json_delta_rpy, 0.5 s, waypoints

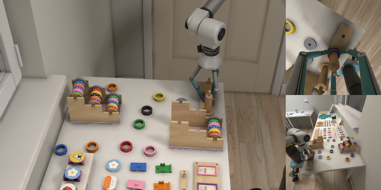R 289 -341 39, -1 0 -100, -96 29 1, 36, tips 0 -23 198, 22 13 199, -21 13 199. Base. Camera 712 891 1115, -10 -76 -64, -99 15 -2

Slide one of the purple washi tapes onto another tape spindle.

{"arm": {"position": {"x": 0.1, "y": -0.4, "z": -3.5}, "rotation": {"roll": 0.0, "pitch": -0.1, "yaw": 0.0}, "grip": 0.23, "thumb": {"thumb_x": 0.0, "thumb_y": -2.6, "thumb_z": -0.1}, "index": {"index_x": 1.5, "index_y": 1.1, "index_z": 0.2}, "middle": {"middle_x": -2.0, "middle_y": 1.7, "middle_z": 0.1}}, "base": {"forward": -0.1, "left": 0.0, "turn_left": 0.0}}
